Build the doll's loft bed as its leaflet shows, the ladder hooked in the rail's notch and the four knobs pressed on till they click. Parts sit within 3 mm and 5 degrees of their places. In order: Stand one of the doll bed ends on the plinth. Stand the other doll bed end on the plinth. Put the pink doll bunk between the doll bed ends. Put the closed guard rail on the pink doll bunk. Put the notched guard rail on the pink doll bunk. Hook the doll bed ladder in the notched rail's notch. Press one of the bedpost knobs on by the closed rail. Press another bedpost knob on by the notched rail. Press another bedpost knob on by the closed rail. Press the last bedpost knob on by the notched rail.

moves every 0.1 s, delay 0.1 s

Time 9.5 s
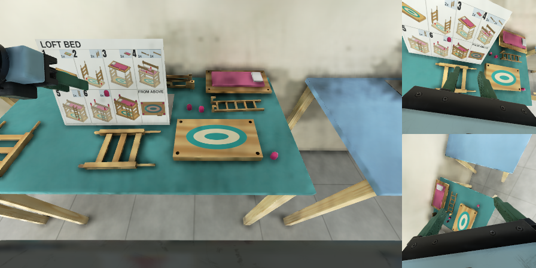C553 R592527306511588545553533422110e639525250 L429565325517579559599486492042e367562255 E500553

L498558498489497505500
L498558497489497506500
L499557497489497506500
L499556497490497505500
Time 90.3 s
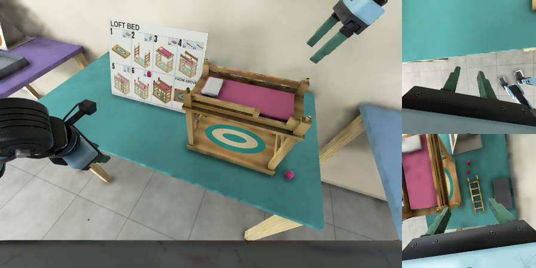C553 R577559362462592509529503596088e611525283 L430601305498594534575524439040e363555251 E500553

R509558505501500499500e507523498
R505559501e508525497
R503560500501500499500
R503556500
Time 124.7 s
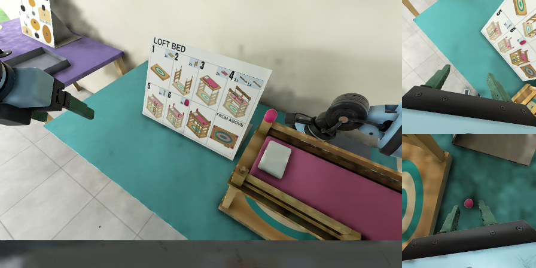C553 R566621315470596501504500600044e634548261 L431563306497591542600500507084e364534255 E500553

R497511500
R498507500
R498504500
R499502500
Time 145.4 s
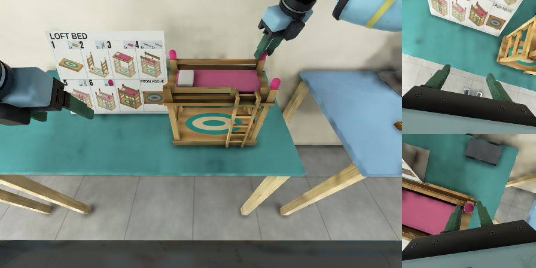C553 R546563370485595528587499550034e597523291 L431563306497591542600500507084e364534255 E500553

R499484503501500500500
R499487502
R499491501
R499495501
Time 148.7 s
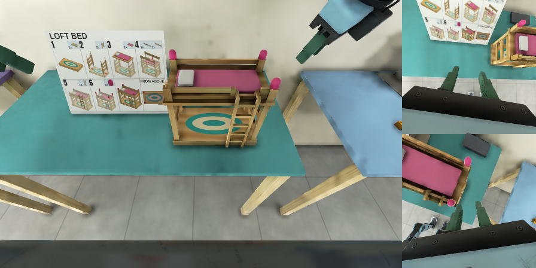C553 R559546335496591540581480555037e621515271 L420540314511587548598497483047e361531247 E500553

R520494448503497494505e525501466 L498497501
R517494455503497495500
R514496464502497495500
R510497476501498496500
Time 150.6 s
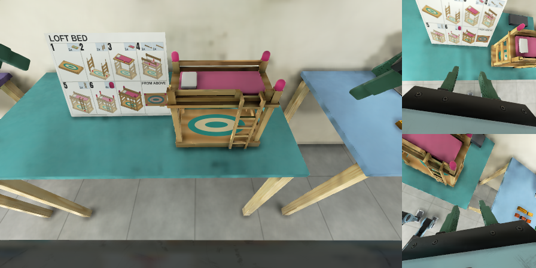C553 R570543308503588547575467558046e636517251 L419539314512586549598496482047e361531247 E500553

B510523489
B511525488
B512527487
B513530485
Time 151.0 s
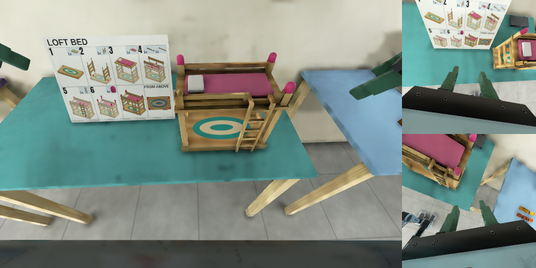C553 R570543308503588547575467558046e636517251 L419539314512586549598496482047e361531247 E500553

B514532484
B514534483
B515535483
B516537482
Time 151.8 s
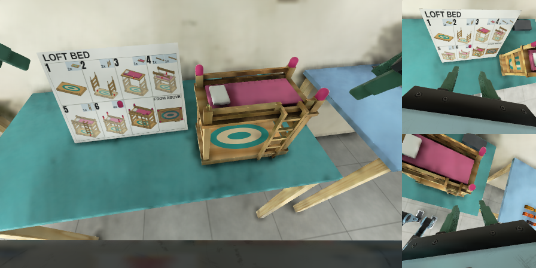C553 R570543308503588547575467558046e636517251 L419539314512586549598496482047e361531247 E500553

B517539480
B517540480
B517539481
B516538482
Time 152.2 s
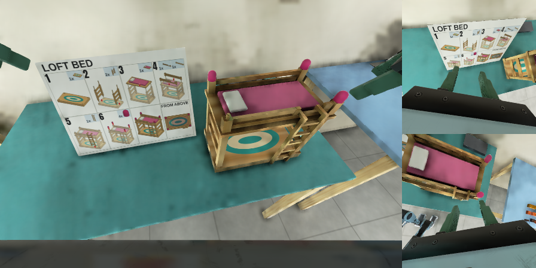C553 R570543308503588547575467558046e636517251 L419539314512586549598496482047e361531247 E500553

B516537482
B515536482
B515534483
B514533484
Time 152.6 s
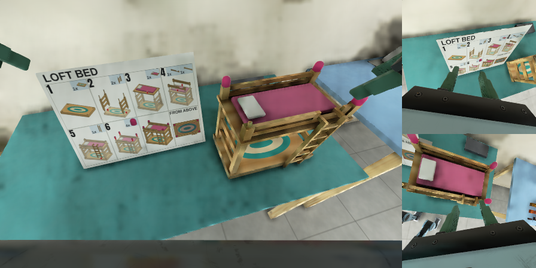C553 R570543308503588547575467558046e636517251 L419539314513586549598496482047e361531247 E500553

B513531485
B512528486
B511526487
B510524488
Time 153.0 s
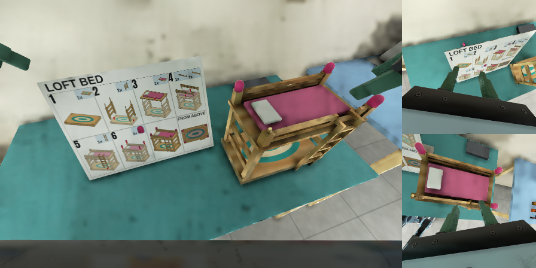C553 R570543308503588547575467558046e636517251 L419539314513586549598496482047e361531247 E500553

B509521490
B508518492
B506515493
B505512494
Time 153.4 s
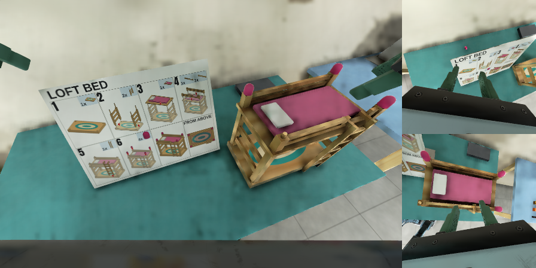C553 R570543308503588547575467558046e637517251 L419539314513586549598496482047e362531246 E500553

B504509495
B502506497
hold
hold
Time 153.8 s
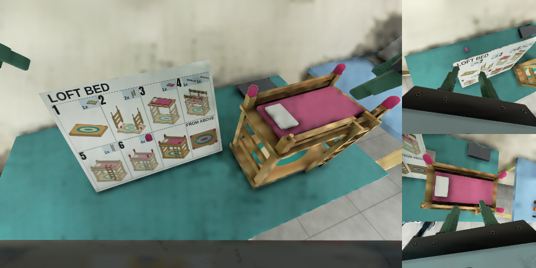C553 R570543308503588547575467558046e636517251 L419539314513586549598496482047e361531246 E500553

hold
hold
hold
hold
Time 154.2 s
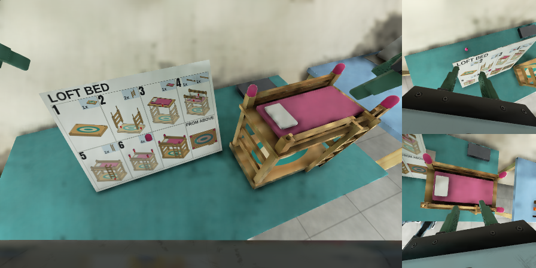C553 R570543308503588547575467558046e636517251 L419539314513586549598496482047e361531247 E500553

hold
hold
L496503505500502499500
L492507511501505498500
L487512519502508497500
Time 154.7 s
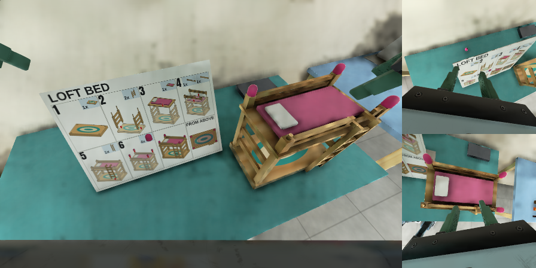C553 R570543308503588547575467558046e636517251 L419539315514586549598496481047e360532246 E500553

L483516526502511497500
L478520532502513496500
L475523536503515494500
L473525536504516494500
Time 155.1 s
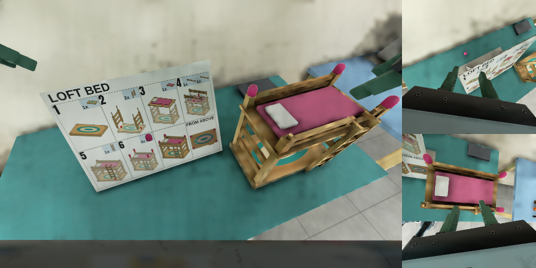C553 R570543308503588547575467558046e636517251 L410547327528584548592491463047e359537243 E500553

L473528533504516495500
L474533527505516496500
L474538520506516496500
L475543510507515497500
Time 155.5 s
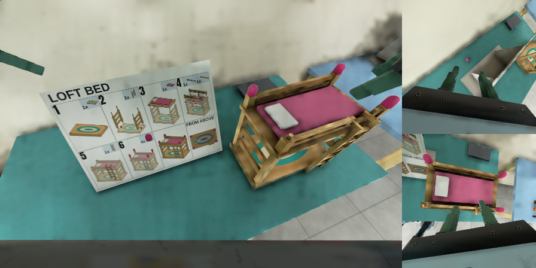C553 R570543308503588547575467558046e636517251 L399560340545578544580487442047e359542245 E500553

L476547502508514498500
L478549494509512499500
L480548489509511500500
L483541489508509501500e496504486
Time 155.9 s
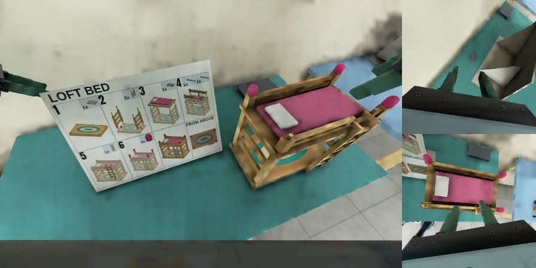C553 R570543308503588547575467558046e636517251 L389580340555572543567493426047e358548239 E500553

L487533491506507500500e498503492
L491523494504505500500e499502496
L494516496502503500500
L497508497502502500500
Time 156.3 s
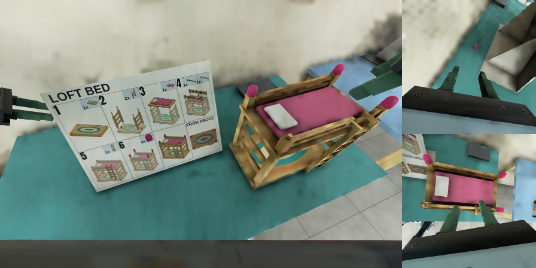C553 R570543308503588547575467558046e636517251 L384593337559568543559499419047e357549237 E500553

L499505498
hold
L500501500
hold
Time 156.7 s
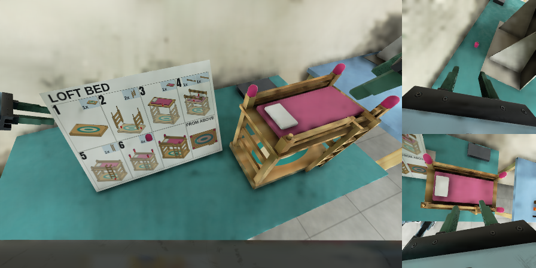C553 R570543308503588547575467558046e636517251 L383595336560568543558500419047e357549236 E500553

hold
L506503503500502500500
L513508507500503500500
L523513512500504500500
L530518516499506501500
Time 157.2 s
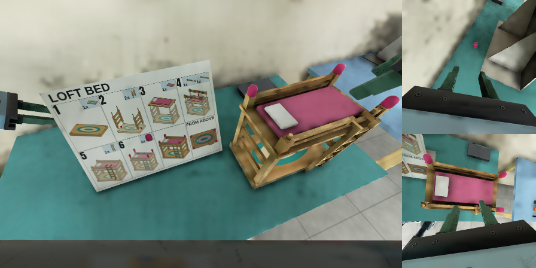C553 R570543308503588547575467558046e636517251 L387597338561568541556500417047e359551240 E500553

L538522520499508501500
L543525523500509500500
L545526523500509500500
L542525522500508500500
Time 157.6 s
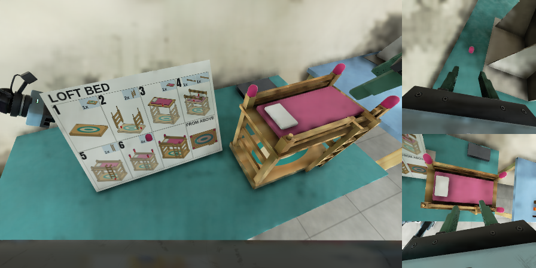C553 R570543308503588547575467558046e636517251 L401606346565568534547500412047e364557251 E500553

L536520519500507500500
L529517515500505500500
L520511511501503500500
L512507506501502501500
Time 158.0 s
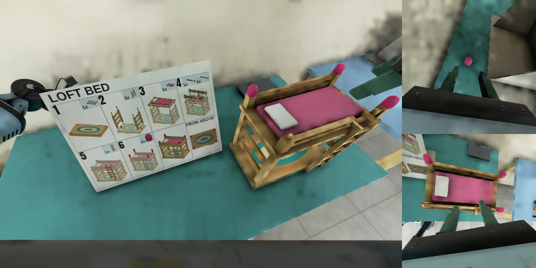C553 R570543308503588547575467558046e636517251 L418615354568568526537499407047e375564265 E500553

L506504503500502501500
L504502502
hold
hold
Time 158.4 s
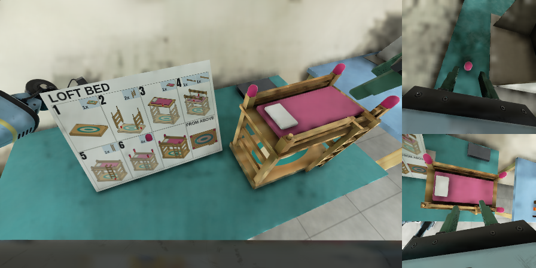C553 R570543308503588547575467558046e636517251 L421617356568569525534500406047e376565267 E500553

hold
L505504503500499499500
L511508506
L515511507
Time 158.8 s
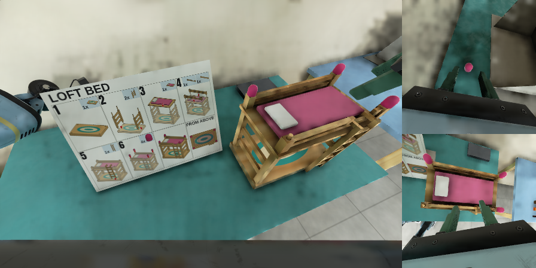C553 R570543308503588547575467558046e636517251 L423619357569568525535500406047e378566268 E500553

L515512507
L512511505501499500500
L509508503
L506505502500500500500
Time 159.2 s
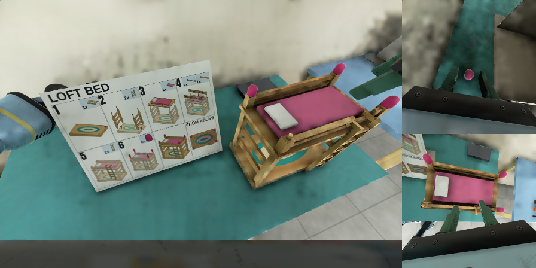C553 R570543308503588547575467558046e636517251 L428623359569568526536500407047e381569270 E500553

L504504501
hold
hold
hold
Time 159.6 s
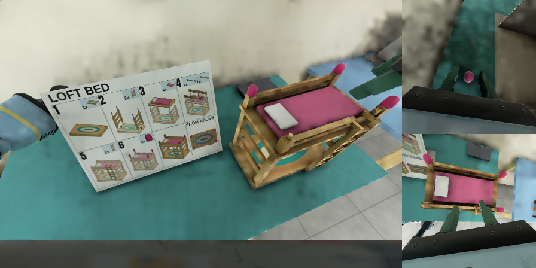C553 R570543308503588547575467558046e636517251 L429624360569568526535500407047e382569271 E500553

L500500500500500500460
L500500500500500500460
L500500500500500500460
hold
hold
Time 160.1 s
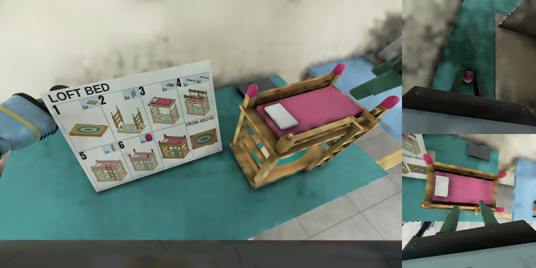C553 R570543308503588547575467558046e636517251 L429624360569568526535500407021e382569271 E500553

hold
hold
R507500500500502500500 L500492500
R515500499500504500500e506511496 L499483500500501499500e495490500
R525500498500506500500 L498473500501502497500
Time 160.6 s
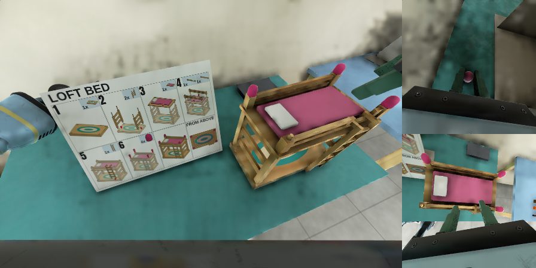C553 R573543308504588547576467556046e637519250 L429621360569568526535500406021e381567271 E500553

R532501498500508500500 L497466499501502494500
R533500499500508500500 L495457498502503490500
R529500499500507500500 L495449499502504488500
R521500499500506500500 L498443501502503489500
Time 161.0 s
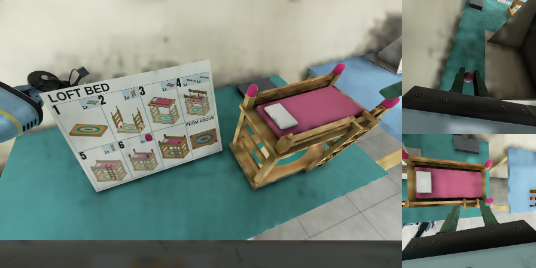C553 R585543307509588546581467548046e640523245 L427606359576560525532499405021e379564270 E500553

R514501499500504500500 L502439504502500491500
R508500500500502499500 L506438506502498492500
R505500500 L510438507502498493500
R502500500500501500500 L515440505501497495500e497477502
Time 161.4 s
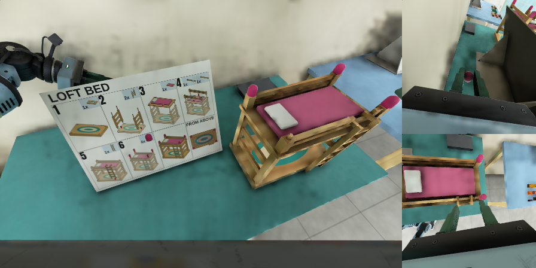C553 R591543307511588546583467544046e642526241 L429577362584547527532497405021e376556270 E500553

L521442500501497496500e496478500
L530448492501497498500
L539457484501498500500
L545467477501498501500
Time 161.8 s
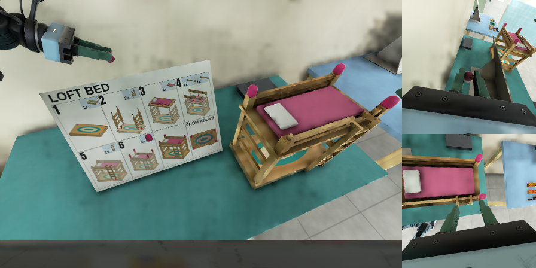C553 R591543307511588545584467543046e642526241 L439557360584544531536497407021e375550270 E500553

L548476473500499502500
L550482471500500503500
L552484470500500503500
L552485469500499504500e506480507
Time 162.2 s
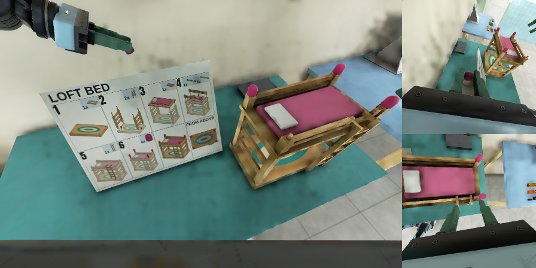C553 R591543307511588545584467543046e642526241 L460546348582547532537499407021e374544269 E500553

L551485469500499504500
L551486469500500504500
L552488468499500503500
L552491468499500503500
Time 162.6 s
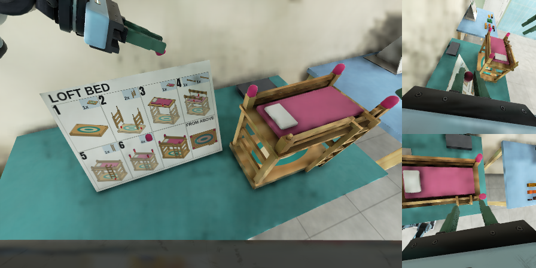C553 R591543307511588545584467543046e642526241 L485540333579552533538501407021e380534276 E500553

L552495467499500504500
L552499467499500505500e530475519
L552502467498500504500e536474519
L552506466498500504500
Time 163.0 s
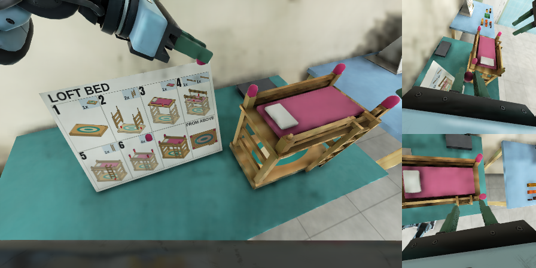C553 R591543307511588545584467543046e642526241 L505539321576557532538502407021e389526282 E500553

L551510466498501504500
L550514466498501505500
L549514466497501505500
L546514468497501504500e550488511
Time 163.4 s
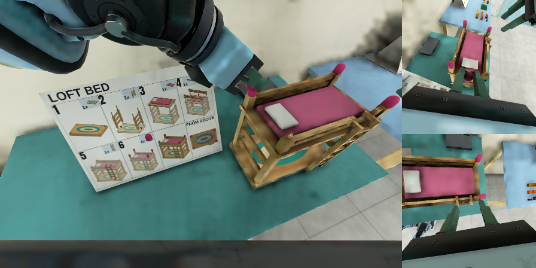C553 R591543307511588545584467543046e642526241 L527543306572563529536501407021e408518290 E500553

L542514472498501503500e546489507
L531514479499501503500
L520515486499501502500
L510515493
